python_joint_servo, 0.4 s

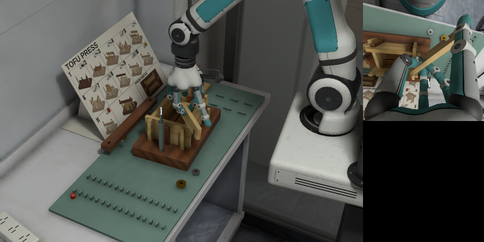R joints 4 12 125 5 45 -48, 462 -12 982, -4 7 -100, 76 65 1, 7, tips 0 -12 146, 97 -31 142, 6 9 146, -6 10 146, -90 -29 145. Torso joints 701. Base. Camera 10 1234 1960, 28 -74 -61, -94 -35 0
arm.servo_j([0.072, 0.212, 2.190, 0.088, 0.790, -0.838])
arm.gripper.move(0.007)
arm.move_thumb(0.000, -0.012, 0.146)
arm.move_index(0.097, -0.031, 0.142)
arm.move_middle(0.006, 0.009, 0.146)
arm.move_ring(-0.006, 0.010, 0.146)
arm.move_little(-0.090, -0.029, 0.145)
torso.move(0.701)
base.move(0.000, 0.000, 0.000)

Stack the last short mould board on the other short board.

arm.servo_j([0.260, 0.332, 1.986, 0.010, 0.906, -1.403])
arm.gripper.move(0.005)
arm.move_thumb(0.000, 0.010, 0.130)
arm.move_index(0.099, -0.032, 0.140)
arm.move_middle(-0.004, -0.011, 0.131)
arm.move_ring(0.004, -0.009, 0.132)
